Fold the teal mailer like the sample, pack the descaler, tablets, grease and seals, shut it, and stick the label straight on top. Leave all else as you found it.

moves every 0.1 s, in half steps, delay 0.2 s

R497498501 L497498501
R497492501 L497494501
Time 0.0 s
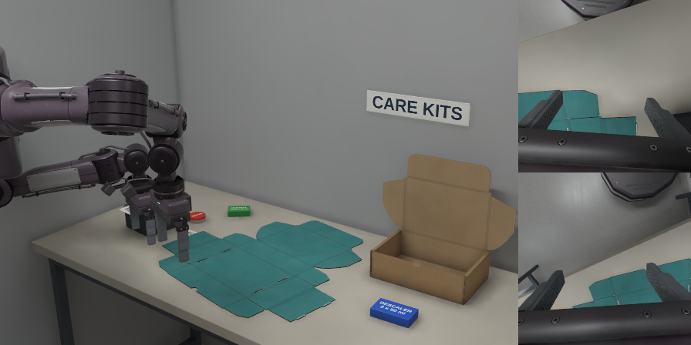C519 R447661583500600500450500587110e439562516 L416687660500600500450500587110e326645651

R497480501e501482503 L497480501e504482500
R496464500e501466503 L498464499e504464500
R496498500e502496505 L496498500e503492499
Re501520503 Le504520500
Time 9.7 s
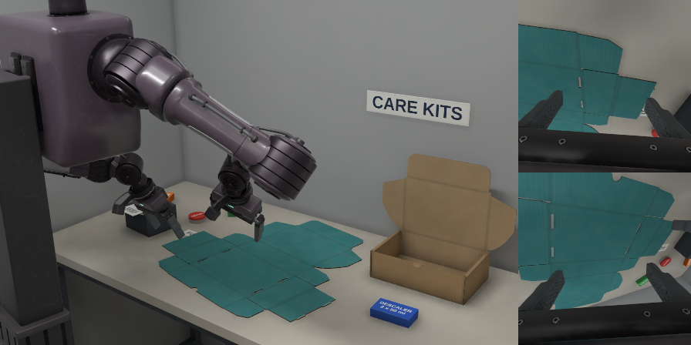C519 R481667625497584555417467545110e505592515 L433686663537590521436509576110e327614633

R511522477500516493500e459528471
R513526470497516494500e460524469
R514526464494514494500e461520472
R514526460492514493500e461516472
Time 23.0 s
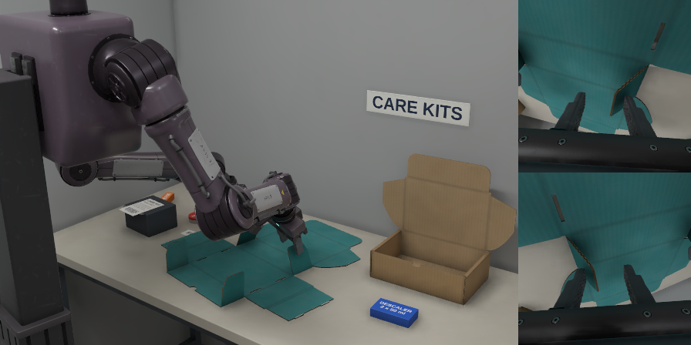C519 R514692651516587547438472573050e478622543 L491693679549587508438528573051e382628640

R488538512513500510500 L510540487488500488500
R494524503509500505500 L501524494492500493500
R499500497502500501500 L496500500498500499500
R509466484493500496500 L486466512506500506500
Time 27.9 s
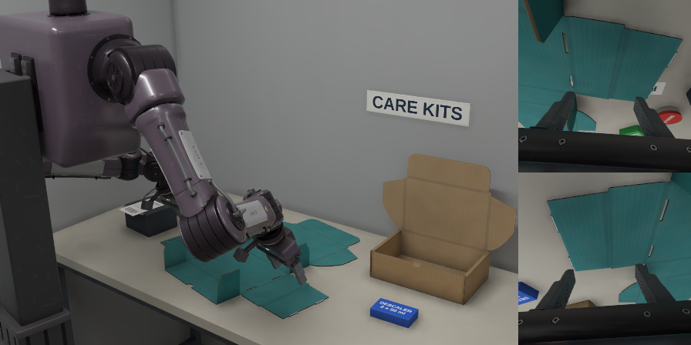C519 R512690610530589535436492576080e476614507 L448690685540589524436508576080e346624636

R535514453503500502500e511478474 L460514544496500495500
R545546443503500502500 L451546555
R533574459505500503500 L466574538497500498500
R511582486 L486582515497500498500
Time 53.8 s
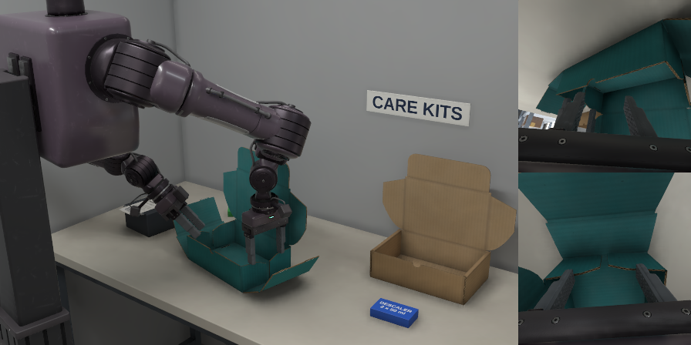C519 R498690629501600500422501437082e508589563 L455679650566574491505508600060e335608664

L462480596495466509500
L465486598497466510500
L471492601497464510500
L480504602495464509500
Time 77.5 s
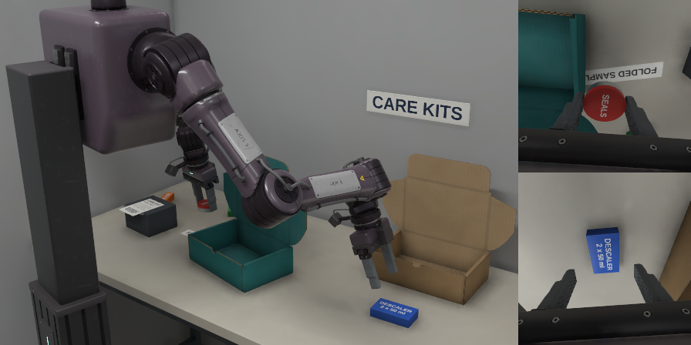C519 R565686589528594481557500582078e501614538 L459679686514598511438500578053e377609697

L571524432e584522466
L567538436e570524458
L554556450e549522460
L535578473
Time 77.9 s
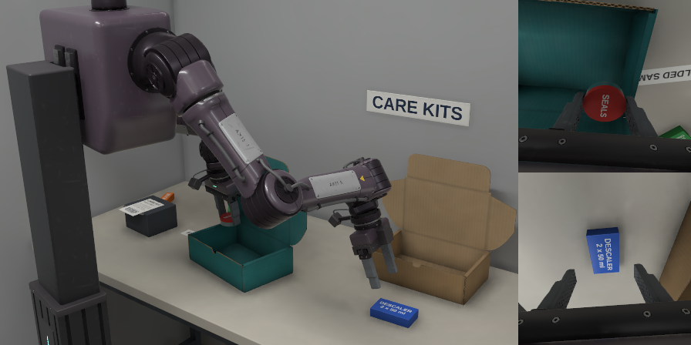C519 R565686589528594481557500582078e501614538 L476684670513598511438499578053e398612694

L517584493
L507568504
L502544505499500497509
L498518504
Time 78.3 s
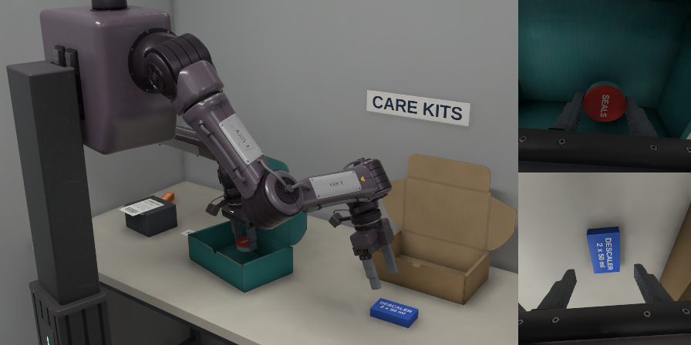C519 R565686589528594481557500582078e501614537 L485700663513599511438499578053e406616687

hold
hold
hold
hold
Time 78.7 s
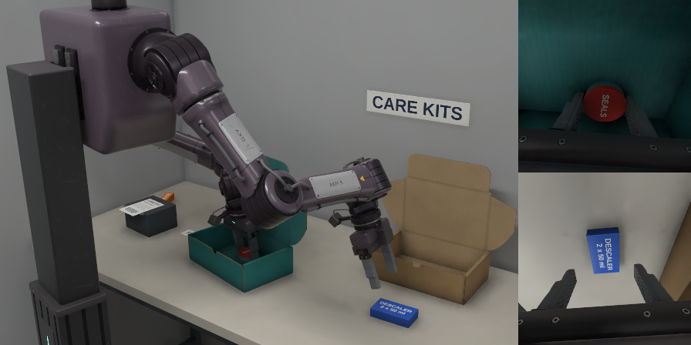C519 R565686589528594481557500582078e501614537 L486705664513598511438500578053e406616687

hold
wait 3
R495496502
hold
hold
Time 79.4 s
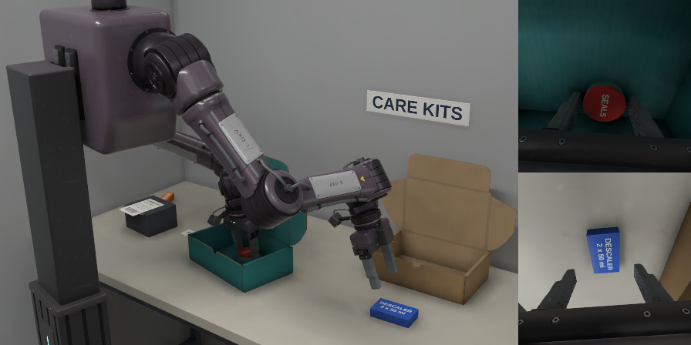C519 R565686589528594481557500582078e501614537 L486705664514598511438500578062e406616687

hold
R506530494500500500497 L497498501
R516564488
R520574484
R521568486501500498500
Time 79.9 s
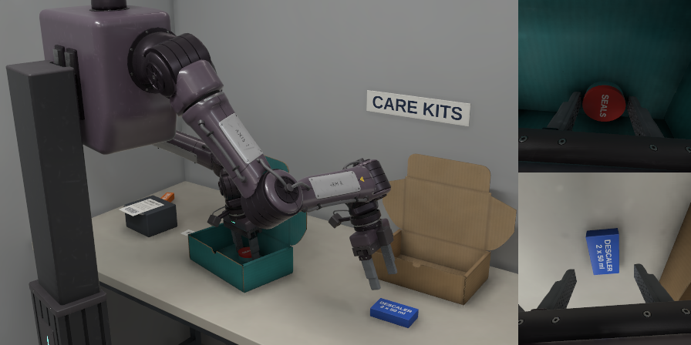C519 R566688589527594481557500582078e501613537 L485705664514598511438500578062e406616687

R516550488501500498497
R509530491
R502514496501500498497
R498502499
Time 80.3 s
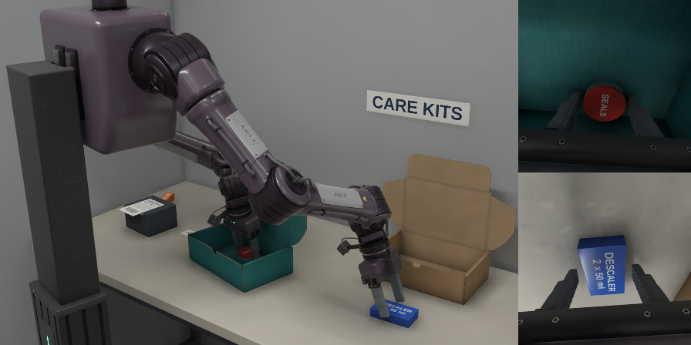C519 R570703586527594480558500582072e504612539 L486705664514598511438500578062e406616687

R497498501500500500497
hold
R497498501500500500497
hold
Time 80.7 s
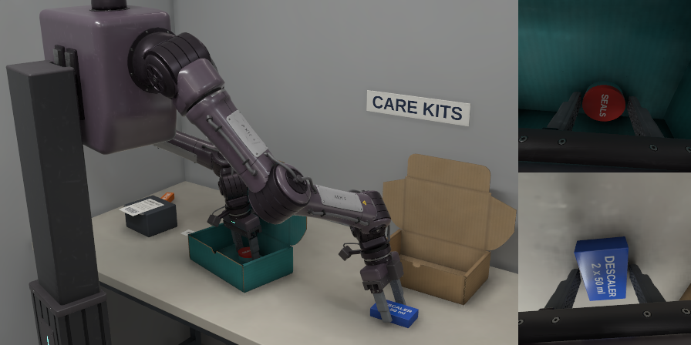C519 R571706585528594480558500582066e505612539 L485705664514598511438500578062e406616687

R498496499501500498497
hold
R496498500498500499497
hold
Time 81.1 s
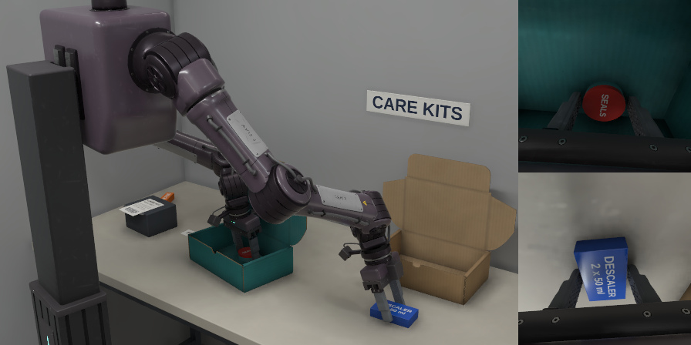C519 R571706585528594481558500582060e504612539 L486705664514598511438500578062e406616687

R497498501500500500497
hold
R498492499500498500497 L496492500
R497462501500494500500 L489454494
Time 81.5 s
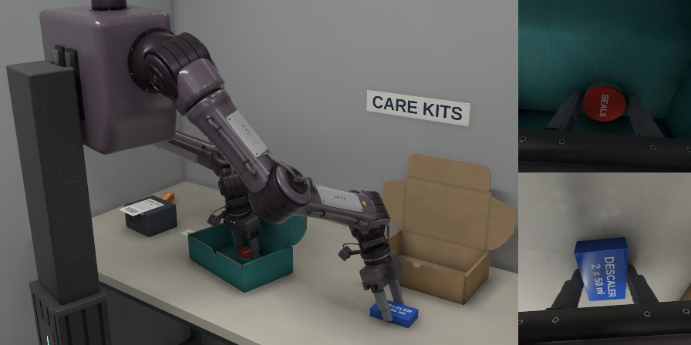C519 R571706585528594480558500582055e504612539 L486705664514598511438500578062e406616687

R492430502500490500500e503488474 L481414490500498500500e487502502
R469418503500480500500e496488461 L466400500503490499500e481504501
R442420507500472500500e485492456 L452410517504484497497
R422434510500470500500 L435436544505480498500
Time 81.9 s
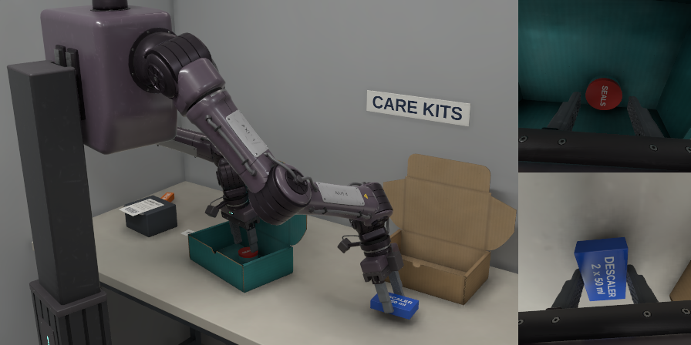C519 R570698586529594482554500584054e504610536 L484695663514598511437500578062e403616688

R411446513500470500500 L422462565505478498500
R405458519500468500500 L421482575505478498500
R404464526498468499500 L422494581505480498500
R404470530497468501500 L428498586504480497497
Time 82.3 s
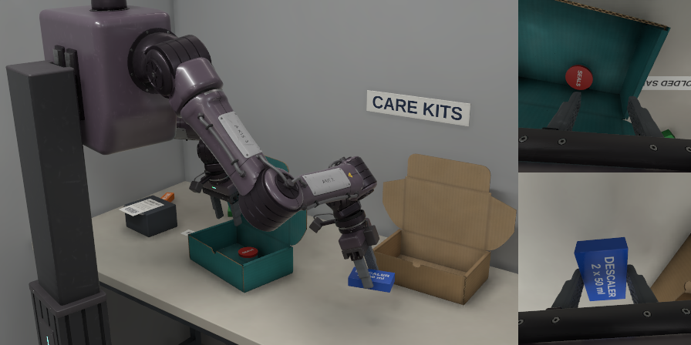C519 R555683588532594489534499594054e500609525 L471681671514598516427499568062e392616690

R405476537499468502500e485512503 L437498591505478496500e424448539
R405482544499468502500e483518511 L448498597506478497497
R410486549500470500500e461536522 L457498600506480497500
R410490553500470500500e440548527 L466498604505480496497
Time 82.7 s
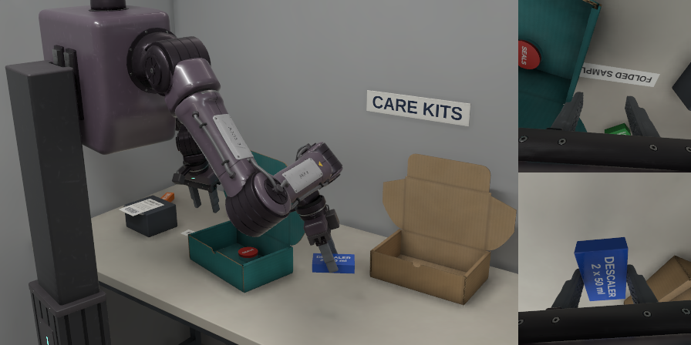C519 R534677594534594497509500600054e495610521 L455680690513597522417499555056e374607698

R411492554500468500500e438542526 L474498607504480497500
R414494558500468500500e459528521 L480496608504478497500
R417498560500470500500e487514520 L484496605506478497500
R424506566500470500500 L486498606506480497500
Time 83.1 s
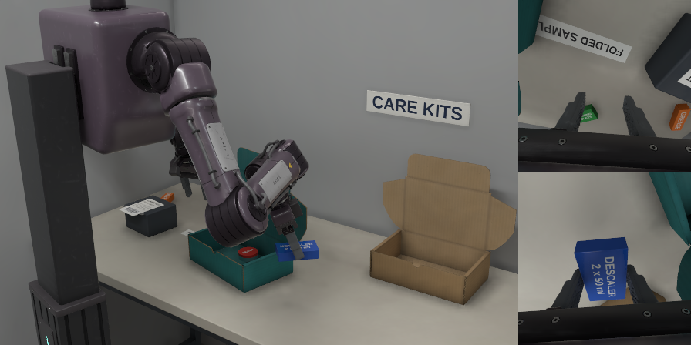C519 R514674606534594505485500599054e484618526 L448680714511596527409499541050e365597703

R429514573502468501500 L487498600506482497500
R441524580501468503500 L493496560504488497500
R453536582501470503500 L496498516
R466552575502470501500
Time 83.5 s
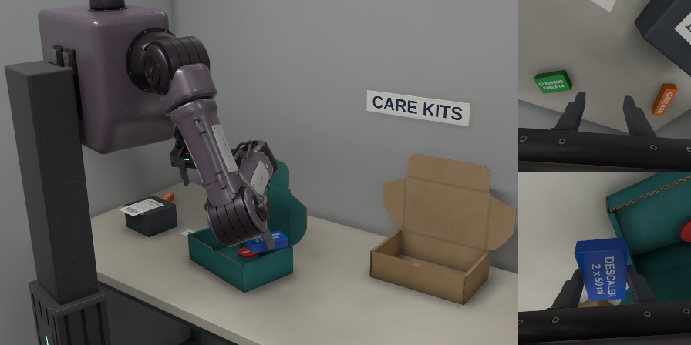C519 R497675622532594513462500592054e487620533 L445679738509594533404500526050e365594705

R480568562502470501500
R498584542502480501500
R509590525502490501500e535478553
R514576512e518488539
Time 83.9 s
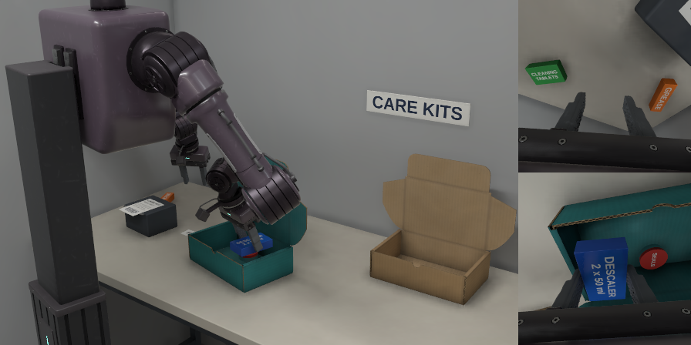C519 R489687639528594520441501581054e503615550 L444679740508594533403500524050e365593705

R512552507502500501509e505496525
R507526499
hold
hold
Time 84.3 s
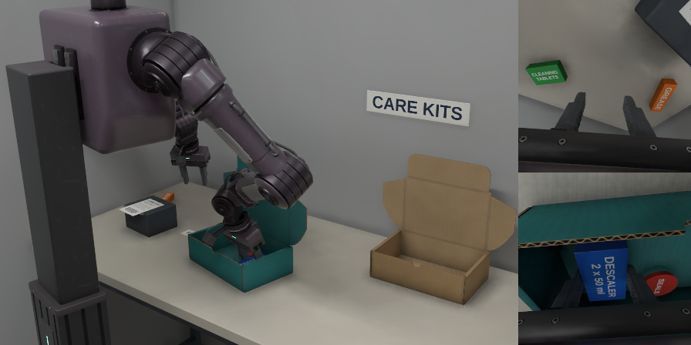C519 R491704643527594521437500578054e507612559 L444679740508594533403500524050e365593706

R501500498
R501500498
hold
hold
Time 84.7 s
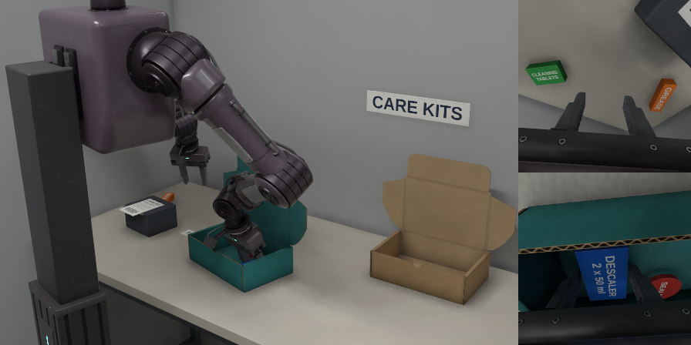C519 R491705643527594521438500578063e508612559 L444679740508594533403500525050e365593705

hold
hold
R500500496 L500496496
L501496494
R500500496
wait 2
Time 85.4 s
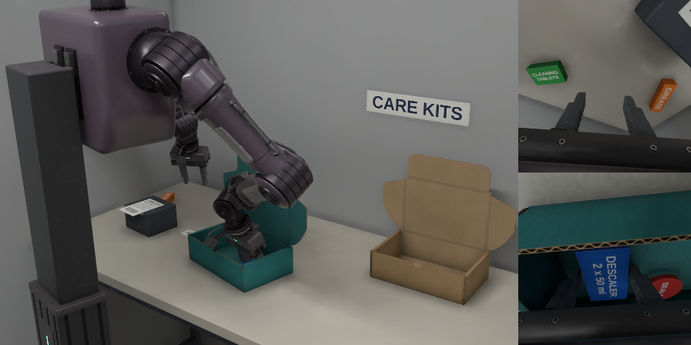C519 R491705643527594521438500578063e508612559 L444679740508594533403500524050e365593705

hold
L501498498
Le501526482
Le499544468
Le499546463
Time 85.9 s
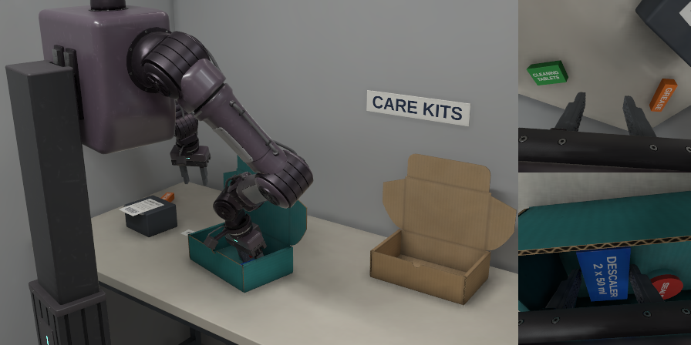C519 R491705643527594521438500578063e508612559 L445679740509594533403500525050e365594705

Le502544462
Le504544459
Le508546456
Le509544455
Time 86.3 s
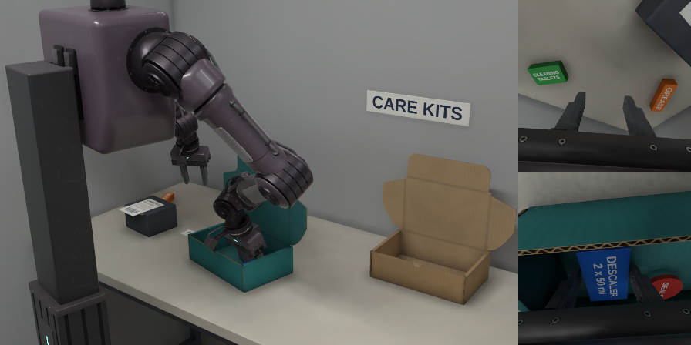C519 R491705643527594521438500578063e508612559 L445679740509594533403500525050e364603698

Le511542454
Le513534459
hold
hold
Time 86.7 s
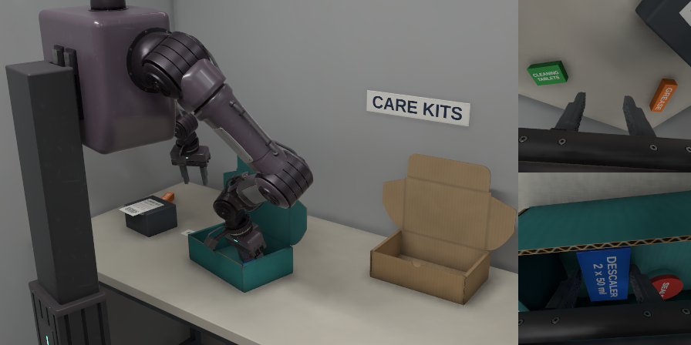C519 R491705643527594521438500578063e508612559 L444679740508594533403500525050e365613687

hold
R492458493 L467500519
R484416487500496500500 L432500541
R485404485503482499500e508490464 L418500547
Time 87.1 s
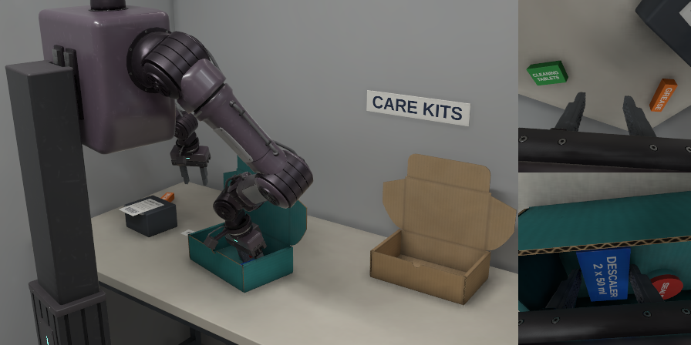C519 R491704643527594521438500578063e508612559 L444679740509594533403500525050e366615685

R492408486505468498497e523476467 L418502547
R505412487505460498500e530466466 L422504547
R518414484505456498500e533460464 L427506547
R526418485504456500497e536452463 L436520547
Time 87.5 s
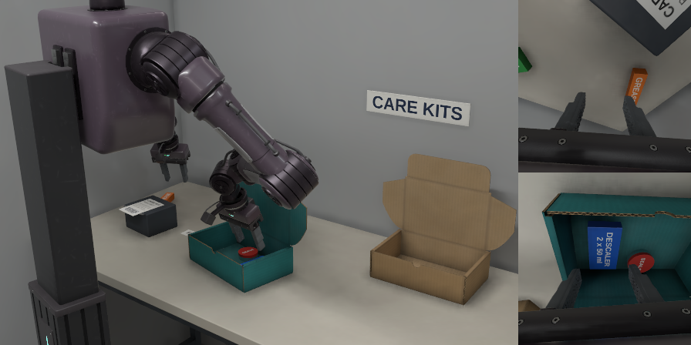C519 R488683640523593528425498566063e510610550 L426680751509594533403500525050e355608686

R531420485504456500500e536446463 L448530542
R538424484507456499497 L471520525
R544430485507456499500
R553436490505456498497
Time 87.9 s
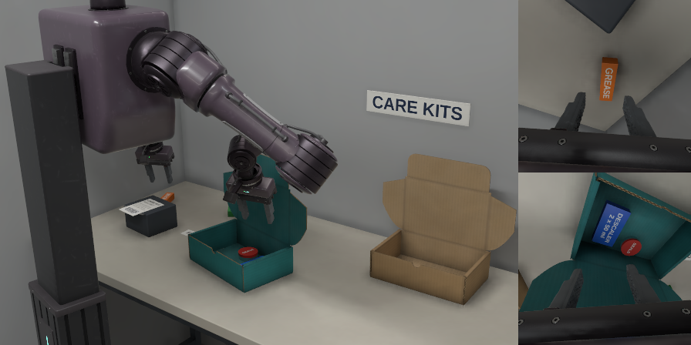C519 R494665637512592538407497537055e518599542 L413685762508594533403500524050e351603688

R563442498504456500500 L500496496
R570454506506456501497
R571464511507456499500
R576474516507456499497
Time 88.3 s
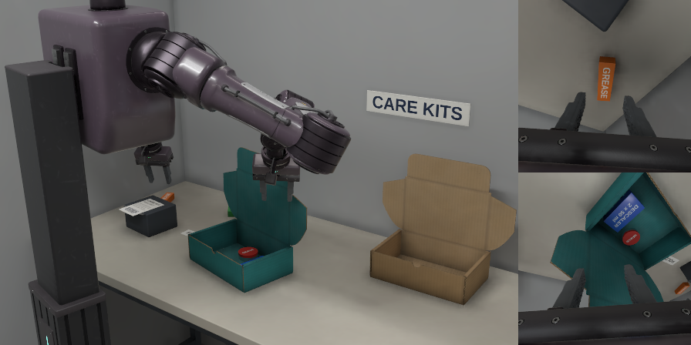C519 R507651636498590544400496503049e523586533 L413685762508594533403500524050e351603688

R579480518505456498500
R576486519505456498497
R576488519507456499500
R579488518507456499497
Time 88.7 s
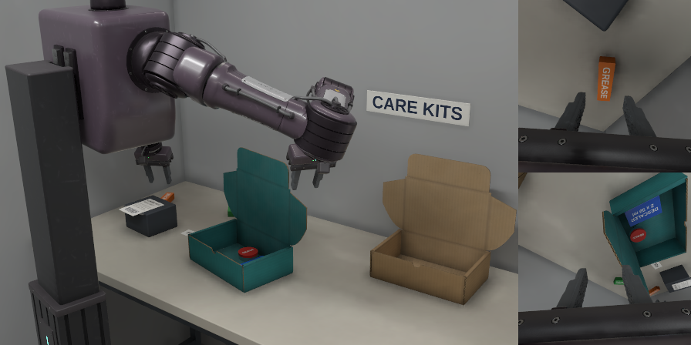C519 R525646640483588545405498469043e526581534 L413686762508594533403500524050e351603688

R573488517505460498500e525472575
R543492509503476499500e517474552
R513496500501492498500
hold
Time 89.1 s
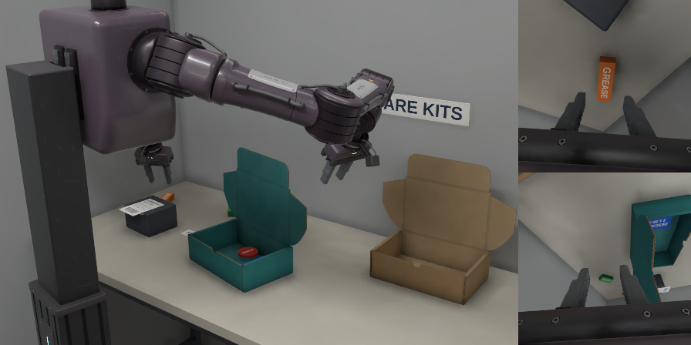C519 R541644645470586542419500441040e530577548 L413686762508594533403500524050e350603688

hold
hold
hold
R502500501
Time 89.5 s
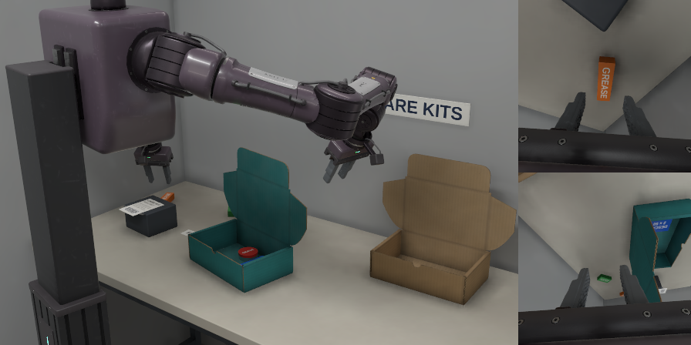C519 R541643645469586541420500440040e531576549 L413685762508594533403500524050e350603688

L501500498
hold
hold
hold
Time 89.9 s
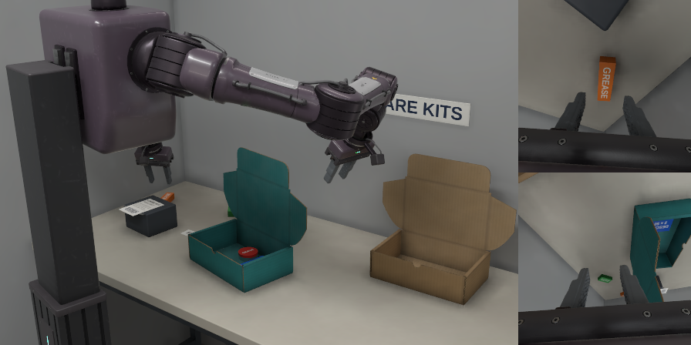C519 R542644645469586541420500440040e531576550 L413686762508594533403500524050e350603688

L501530510500500500497
L501562523
L504572527500498500500
L505566525
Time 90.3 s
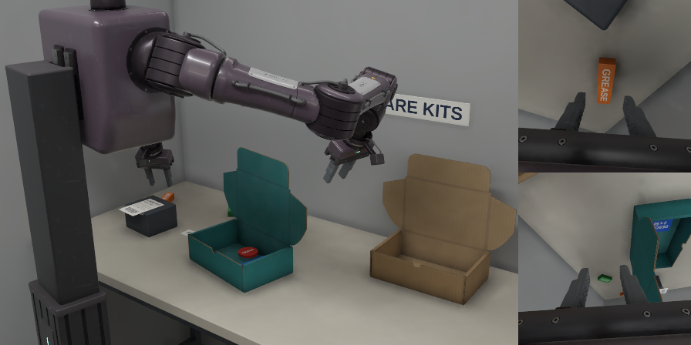C519 R542643645469586541420500440040e531576550 L413691763508594533403500525050e352604689

L505552516502500501497
L501532510503500499500
L499514502501500498497
hold
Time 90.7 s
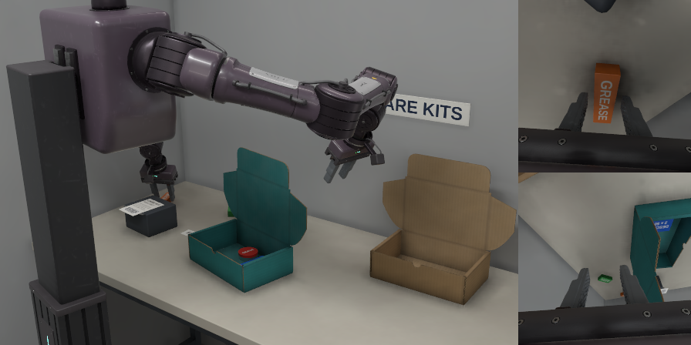C519 R542644645469586541420500440040e531576550 L414704769508594533403500524044e362608691

L499498497500500500497
hold
L501498498500498500497
hold
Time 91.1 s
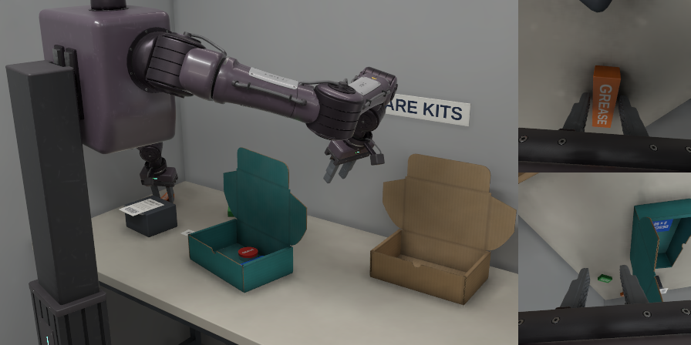C519 R542644645469586541420500440040e531576550 L414706769508594533403500524038e363609691

L498496499502500501497
hold
L497498496500500500497
hold
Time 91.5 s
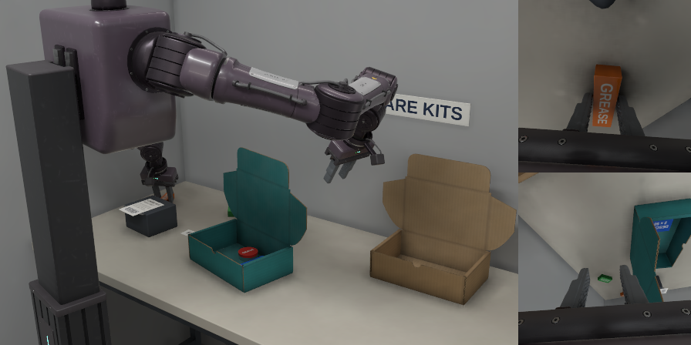C519 R542644645469586541420500440040e531576550 L414705769508594534403500524032e363609691

L499498497500500500497
hold
R499500497 L501480498500502500500
L501446498500504500500
L501418494500506500500
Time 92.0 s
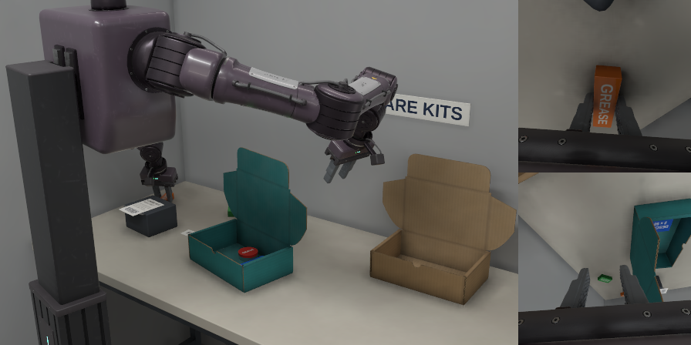C519 R542644645469586541420500440040e531576550 L414706769508594533403500523028e363609691

L504408484500510500500
L515420465500514500500
L530452432500516500500
L542480409500514500500
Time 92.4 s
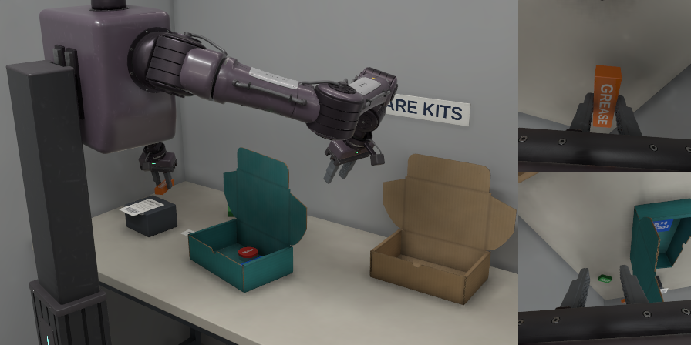C519 R542644645469586541420500440040e531576550 L415690768510594533404500528028e356605691

L547492400500514500500e484506480
L547496400500514500500e489506483
R499498497 L544498401498514499500e494510481
L544498401498516499500e499512481
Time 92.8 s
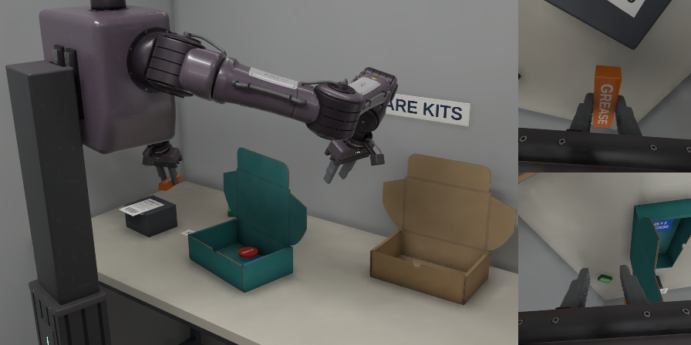C519 R542644645469586541420500440040e531576550 L423684751513594532408500539028e350604687

L546496402500516500500e502514483
L546496402500514500500e506516485
L546496402500514500500
L543496403500514500500
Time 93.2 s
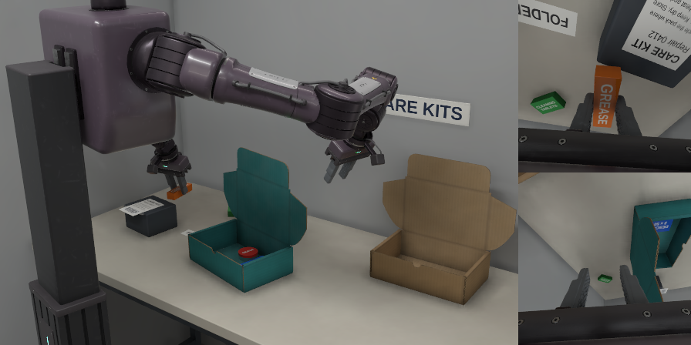C519 R542644645469586541420500440040e531576550 L434683729517594530413500550028e348606682

L545496404500516500500
L545498404498516499500
L544498401499514497500
L543496403501514498500
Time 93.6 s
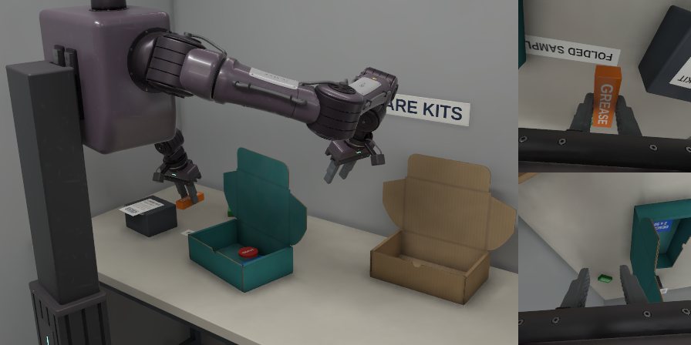C519 R542644645469586541420500440040e531576550 L444682707520594528419499559028e350609679

L543496403500514500500e536518508
L544498401500514500500
L545498404500516500500
L540508413498516499500
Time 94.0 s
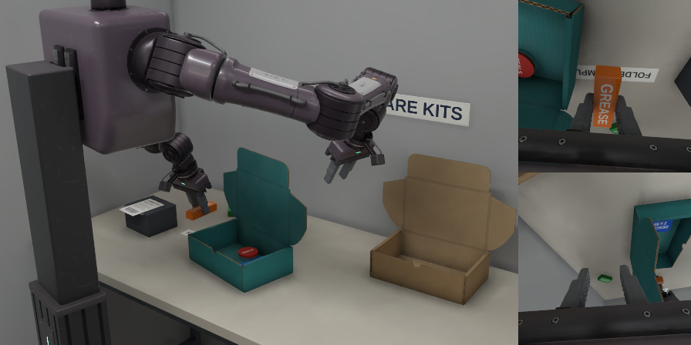C519 R542644645469586541420500440040e531576550 L454682686523594525426500568028e355613679

L535530430498514499500
L528556456500512500500
L521580486500508500500
L513586505498504499500
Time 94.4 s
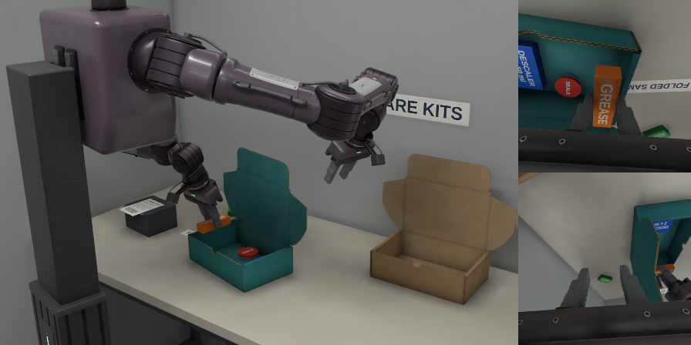C519 R542644645469586541420500440040e531576550 L464685667526594523434500575028e367616683

L506572510498502499500e529504505
L503546506500502500509
hold
L496502498
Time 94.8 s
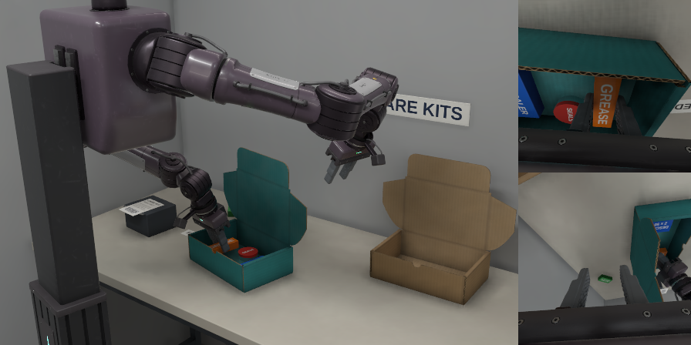C519 R542644645469586541420500440040e531576550 L468702667526594522437499578028e376617686

hold
hold
hold
hold
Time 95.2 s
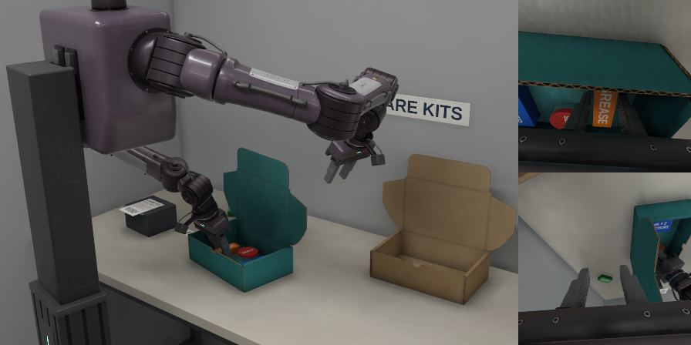C519 R542644645469586541420500440040e531576550 L468705667526594522438499578037e377617686

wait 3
R496496500 L496500500
R493496501
hold
hold
R498498499
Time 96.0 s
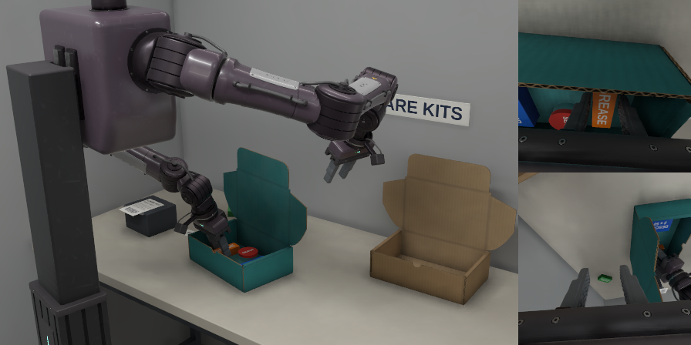C519 R542643645469586541420500440040e531576550 L468705667526594522438499578037e377617686

L497496501
L491462495
L483420489
L479404500499506497500
L476408519500516500530
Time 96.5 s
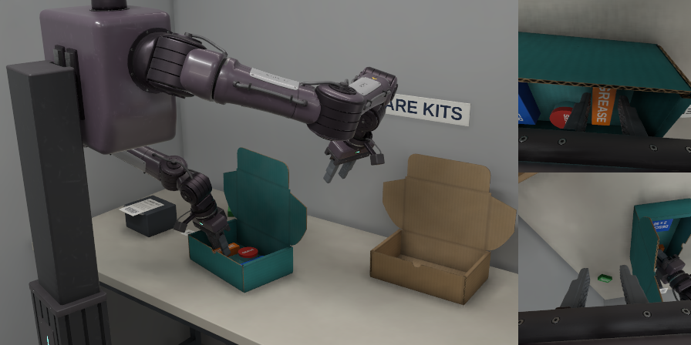C519 R542643645469586541420500440040e531576550 L467701666526594522438499578037e375616686

L476430553500520500500e452492483
L475458584500520500500e462486498
L475482600502522501500
L479496602500522500500
